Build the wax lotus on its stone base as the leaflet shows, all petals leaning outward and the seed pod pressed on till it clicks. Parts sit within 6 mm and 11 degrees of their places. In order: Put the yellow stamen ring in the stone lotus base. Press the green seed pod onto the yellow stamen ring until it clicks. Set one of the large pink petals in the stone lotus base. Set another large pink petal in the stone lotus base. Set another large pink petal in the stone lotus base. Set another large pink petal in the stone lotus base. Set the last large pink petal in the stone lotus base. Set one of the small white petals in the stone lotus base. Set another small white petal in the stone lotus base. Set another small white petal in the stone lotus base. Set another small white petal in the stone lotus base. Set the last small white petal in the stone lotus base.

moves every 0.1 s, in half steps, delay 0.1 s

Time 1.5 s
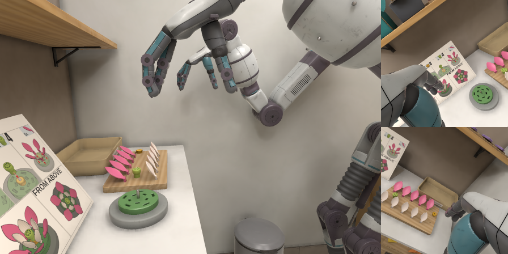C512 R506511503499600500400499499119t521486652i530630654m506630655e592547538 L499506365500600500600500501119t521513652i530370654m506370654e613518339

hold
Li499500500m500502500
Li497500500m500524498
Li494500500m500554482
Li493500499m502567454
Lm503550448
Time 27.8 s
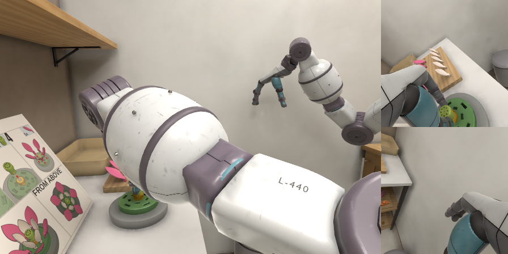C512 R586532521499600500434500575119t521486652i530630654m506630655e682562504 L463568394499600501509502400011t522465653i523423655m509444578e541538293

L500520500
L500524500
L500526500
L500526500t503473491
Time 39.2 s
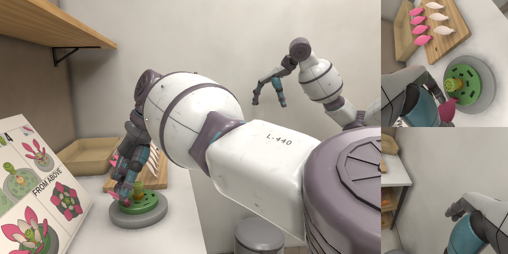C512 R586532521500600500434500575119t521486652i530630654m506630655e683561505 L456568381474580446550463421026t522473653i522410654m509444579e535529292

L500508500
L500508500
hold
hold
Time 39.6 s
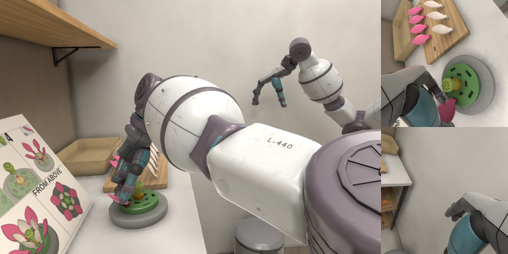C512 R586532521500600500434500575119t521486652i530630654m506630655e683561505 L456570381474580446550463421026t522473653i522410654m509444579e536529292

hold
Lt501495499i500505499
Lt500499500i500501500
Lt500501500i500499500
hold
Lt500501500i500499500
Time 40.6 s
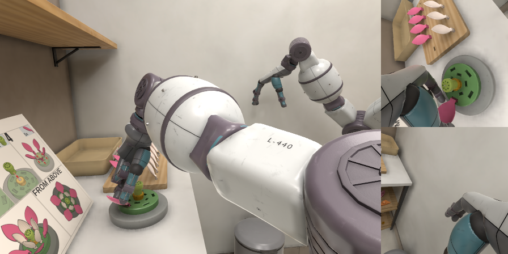C512 R586532521500600500434500575119t521486652i530630654m506630655e683561505 L456569381474580446550463421031t522477653i522406654m509444579e536529292

Lm500502509
Lm500502509
Lm500501509
hold
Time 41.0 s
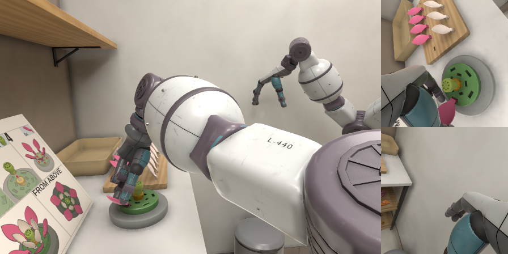C512 R586532521500600500434500575119t521486652i530630654m506630655e683561505 L456569381474580446550463421032t522479653i522405654m509446587e536529292

Lm500500504
Li499500500
L496488512501502498500
L493466532501506498500
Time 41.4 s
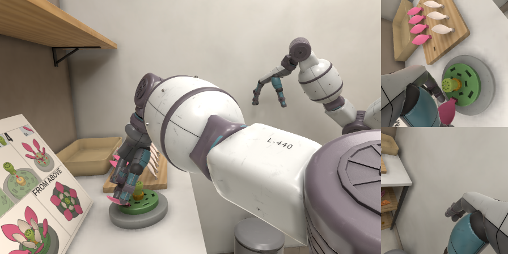C512 R586532521500600500434500575119t521486652i530630654m506630655e683561505 L456569382474580446550463421032t522479653i522405654m509446592e536529292

L485460561503516500500
L477470592506534499500
L473484611507548498500
L470490615508558496500
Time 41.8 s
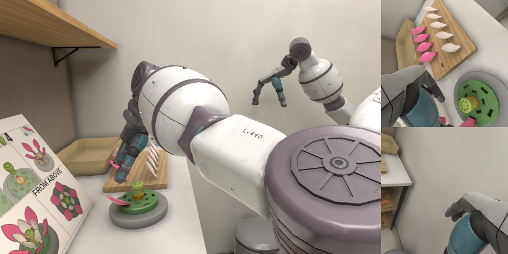C512 R586532521500600500434500575119t521486652i530630654m506630655e683561506 L451562401464583456529466411033t522479653i521405654m509446592e529532307

L470496615509562494500
L469496613510564493500
L469496613510560493500
L468498611508552493500
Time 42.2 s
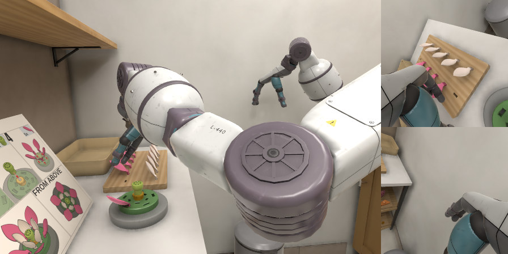C512 R586532521500600500434499575119t521486652i530630654m506630655e683561506 L443561427454587481484471406033t522479653i521405654m509446592e523534327

L473502597504538495500
L480506575504522498500
L488508543
L497504515502502501500
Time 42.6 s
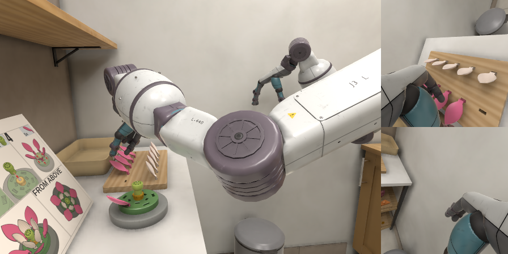C512 R586532521500600500434500575119t521486652i530630654m506630655e683561506 L439562444454589492465474410033t522479653i521405654m509446592e520533342

hold
L501500498
hold
L499516502498504499500
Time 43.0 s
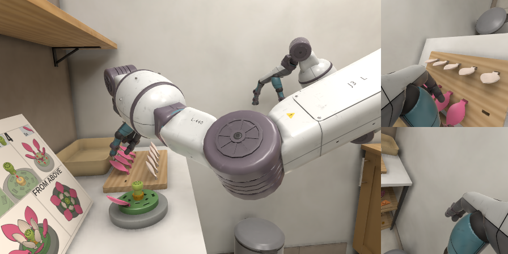C512 R586532521500600500434500575119t521486652i530630654m506630655e683561505 L439562444454588492465474410033t522479653i521405654m509446592e520533344

L499540502494510501500
L496556499494512501500
L490554497
L487538498
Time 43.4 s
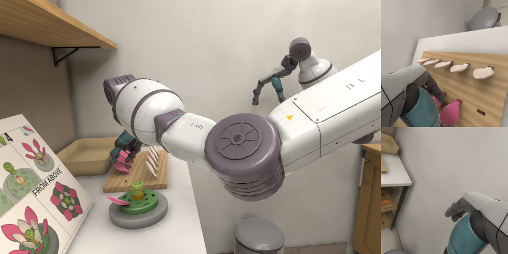C512 R586532521500600500434500575119t521486652i530630654m506630655e683561505 L438571445453588493459471413033t522479653i521405654m509446592e521535346

L494516498
L498502499
hold
hold
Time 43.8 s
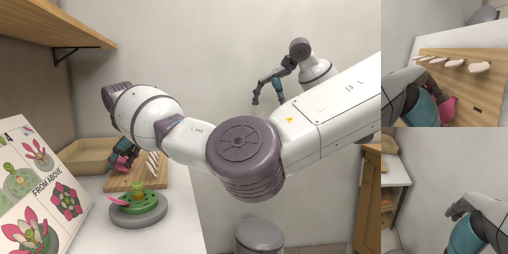C512 R586532521499600500434500575119t521486652i530630654m506630655e683561506 L437574444453588493459471413033t522479653i521405654m509446592e521536346

Lt500496500i501503500
Lt500495500i501505500
hold
Lt500496500i499500500
Lt500498500i500502500
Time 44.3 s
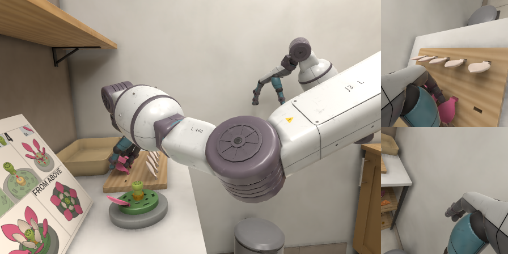C512 R586532521500600500434500575119t521486652i530630654m506630655e683561505 L437574444453588493459471413028t522475653i522408655m509446592e521536346

Lt500494499i501507499m500500498
Lt501490498i502512498m500501496
Lt500490498
L500496500t500489498i501512498m500500496
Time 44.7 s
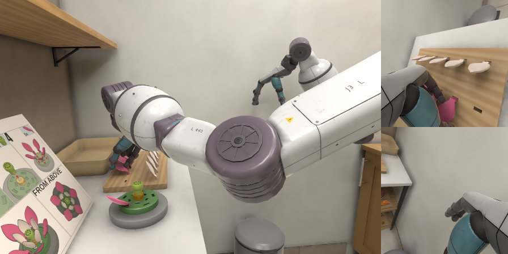C512 R586532521500600500434500575119t521486652i530630654m506630655e683561505 L437574444453588493459471413026t522474653i522409654m509446590e521536346

L500488500m500500496
L498480499m500500496
L498476499m500500496
L498480499
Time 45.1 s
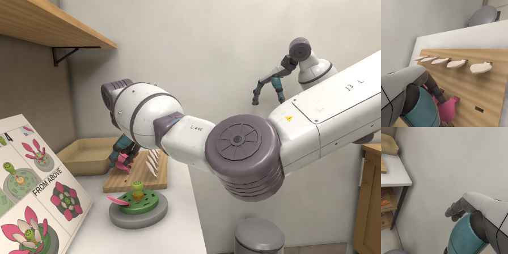C512 R586532521500600500434500575119t521486652i530630654m506630655e683561505 L437572444453588493459471413025t521473653i522410654m509447585e521535346

L500490500t501489498m500500496
hold
L500500500
Lm500498498
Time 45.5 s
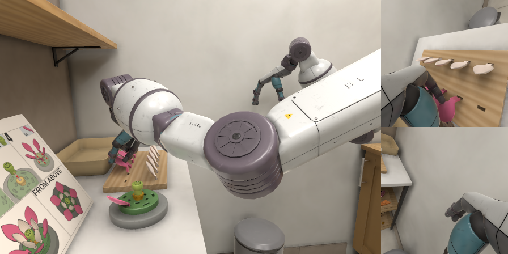C512 R586532521500600500434500575119t521486652i530630654m506630655e683561505 L437569444453588493459471413025t521473653i522410654m509447581e520534346

L506494485500502500500
L517486460499504502500
L525482429499508504500
L533484405501516506500
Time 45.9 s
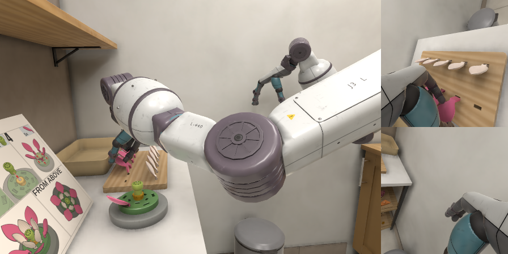C512 R586532521500600500434500575119t521486652i530630654m506630655e683561505 L438568440452588493458470414026t521473653i522410654m509445579e521534342

L532486389501522508500
L530488385501526508500e527480373
L526488390500526507500
L524490401500522507500
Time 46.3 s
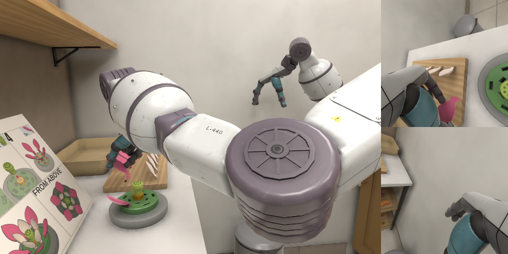C512 R586532521499600500434500575119t521486652i530630654m506630655e683561505 L445564415445584503446468422026t521473653i522410654m509445579e527529309

L520494413499516504500
L515502432499508502500
L509504454500504500500
L504504478
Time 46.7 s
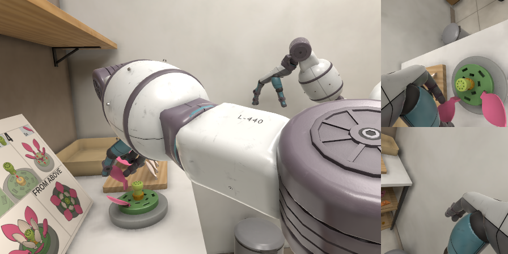C512 R586532521499600500434499575119t521486652i530630654m506630655e683561505 L449563399442581508441465428026t521473653i522410654m509445579e531523294

hold
hold
hold
L498502499
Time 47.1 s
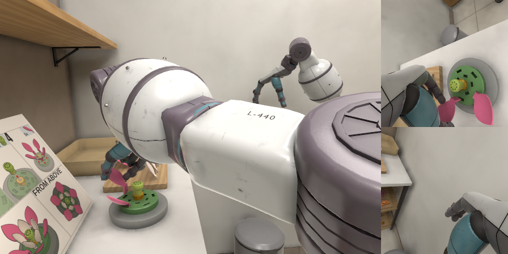C512 R586532521500600500434500575119t521486652i530630654m506630655e683561506 L449563397443582509440466428026t521473653i522410654m509445579e532522292

L498506499497500500500
L497508500
L497508500
L500510500
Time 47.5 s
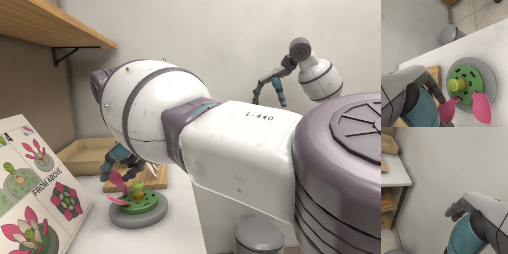C512 R586532521500600500434500575119t521486652i530630654m506630655e683561506 L449564397443582508440464428026t521473653i522410654m509445579e532522292

L500508500
L500506500
L500504500
L500504500t502489498
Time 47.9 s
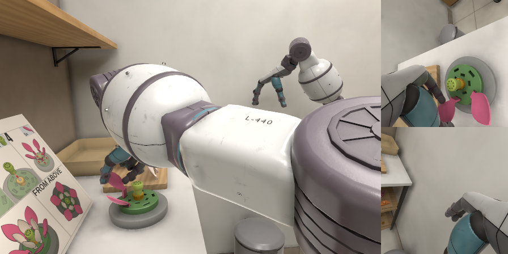C512 R586532521500600500434500575119t521486652i530630654m506630655e683561506 L449566397443582508440464428026t521473653i522410654m509445579e532523292

L500504500
L500506500
L500508500
L500508500
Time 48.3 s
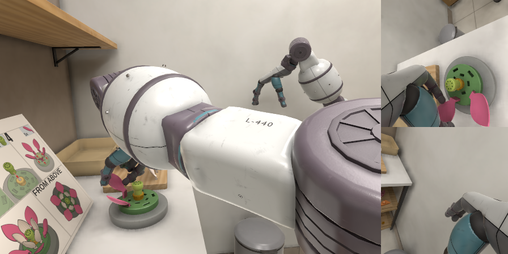C512 R586532521500600500434500575119t521486652i530630654m506630655e683561506 L449567397443582508440464428026t522473653i522410654m509445579e532523292

L500508500
L500508500
L500510500
L500508500
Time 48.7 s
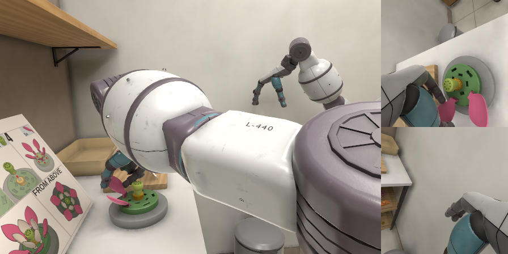C512 R586532521500600500434500575119t521486652i530630654m506630655e683561506 L449569397443582508440465428026t522473653i522410654m509445579e533524293

hold
hold
Lt501491499i501510499
Lt500496500i500504500
Lt500501500i500499500
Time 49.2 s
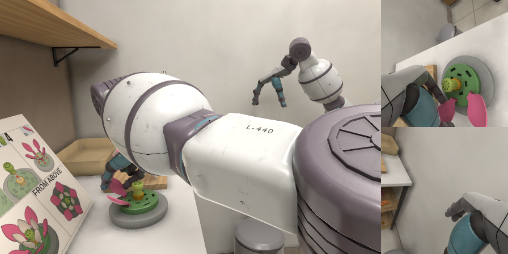C512 R586532521500600500434500575119t521486652i530630654m506630655e683561506 L449570397443582508440465428026t522474653i522410655m509445579e533524293

hold
hold
Lt500501500i500499500
Lt500502500i500498500
Li500497500
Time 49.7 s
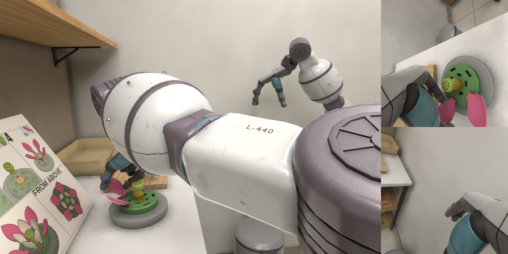C512 R586532521500600500434500575119t521486652i530630654m506630655e683561506 L449570397443582508440465428029t522476653i522408655m509445579e533524293

Li500498500m500500501
Lt500502500m500501506
Lm500500507
Lm500500507
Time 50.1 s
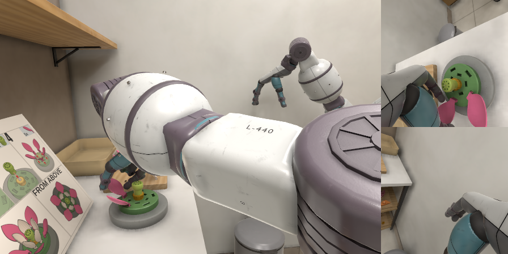C512 R586532521500600500434500575119t521486652i530630654m506630655e683561506 L449570397443582508440465428032t521478653i522405655m509445582e533524293

Lm500500507
Lm500500506
Lm500500505
L502498501
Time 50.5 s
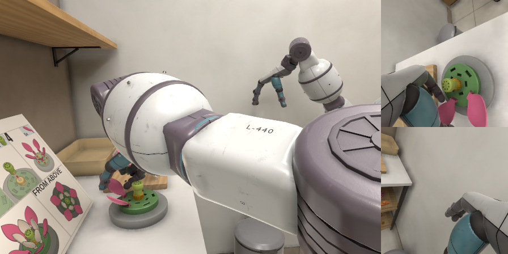C512 R586532521500600500434500575119t521486652i530630654m506630655e683561506 L449570397443582508440465428032t521478653i522405655m509446590e533524293

L498478513
L493452530500498500500
L489450559500492497500e476532569
L484468585499488494500e473554604
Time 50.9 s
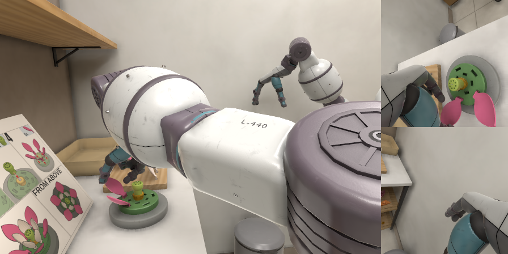C512 R586532521500600500434499575119t521486652i530630654m506630655e683561506 L448563401443582507441464428033t521478653i522405655m509445593e530526300

L479484606500484493500e469546619
L476492617503478492500
L479498623503474492500
L477500625503474492500
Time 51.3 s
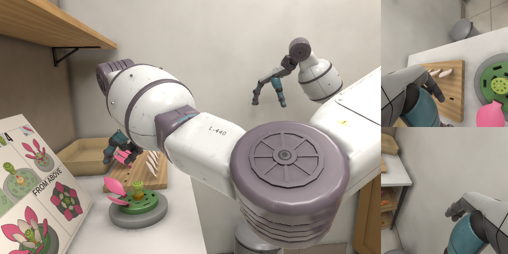C512 R586532521500600500434500575119t521486652i530630654m506630655e683561506 L444560421447585501447468421033t521478653i522405655m509445593e524533320

L477502625503474492500
L478504621504478495500
L482504606502484497500
L486510579503490500500
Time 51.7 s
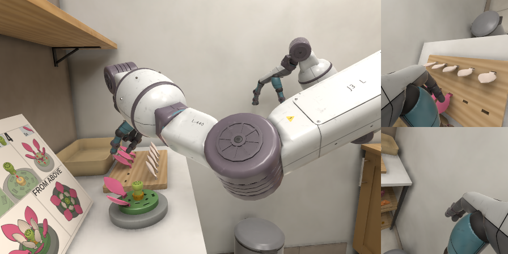C512 R586532521500600500434500575119t521486652i530630654m506630655e683561506 L439560450454588493462473411033t521478653i522405655m509445593e520534354

L492512548
L496508519
hold
L501500498
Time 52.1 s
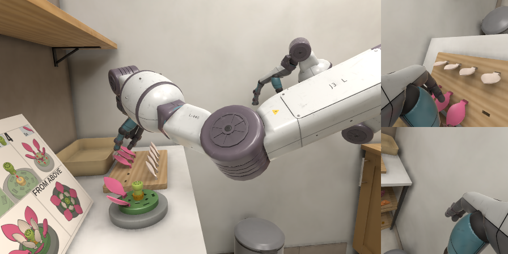C512 R586532521500600500434500575119t521486652i530630654m506630655e683561506 L437562459454589492465474410033t521478653i522405655m509445593e520533361

L501502498500500500500
L500514500498504499500
L499538502496510499500
L496554502494512501500
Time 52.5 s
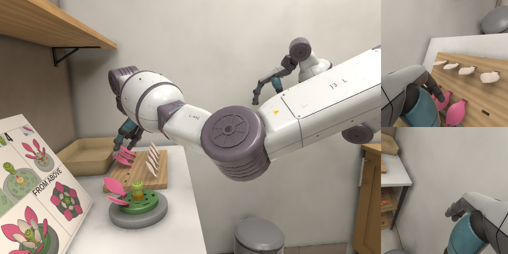C512 R586532521499600500434499575119t521486652i530630654m506630655e683561506 L437564459454589492463473411033t521478653i522405655m509445593e520534361

L490556500
L487540498498502499500
L492520497
L498502499
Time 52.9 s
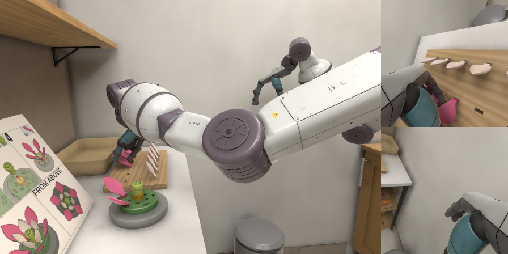C512 R586532521500600500434500575119t521486652i530630654m506630655e683561506 L436574459454589492459471414033t521478653i522405655m509445593e521535363

hold
hold
L500502500t500497500i500503500
Lt500495500i500505500
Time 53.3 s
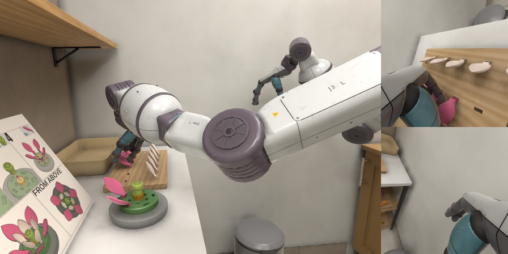C512 R586532521500600500434500575119t521486652i530630654m506630655e683561506 L435574459454588492459471414033t521478653i522405655m509445593e521535363

hold
Lt500496500i500501500
Lt500499500i500502500
Lt500494499i501507499m500500498
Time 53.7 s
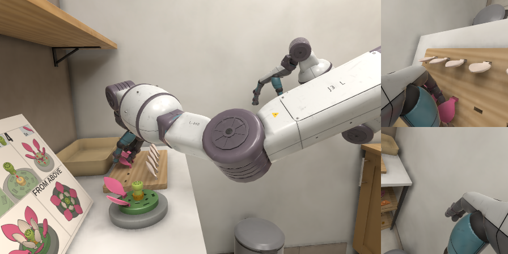C512 R586532521500600500434500575119t521486652i530630654m506630655e683561506 L435574459454588492459471414028t521475653i522408655m509445593e521535363

Lt501490498i502512498m500501496
Lt501489498
L500496500t501489498i502512498m500500496
L500488500m500500496
